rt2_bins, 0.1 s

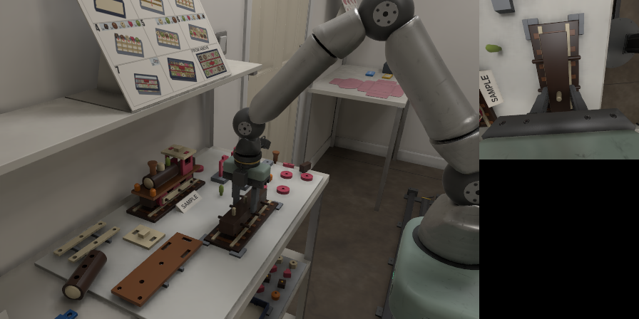R 520 66 65, 0 0 -100, -100 0 0, 39. Base. Camera 166 831 591, 40 -81 -43, -89 -46 4

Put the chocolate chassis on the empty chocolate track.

0 128 128 128 128 128 128 141 128 128 128
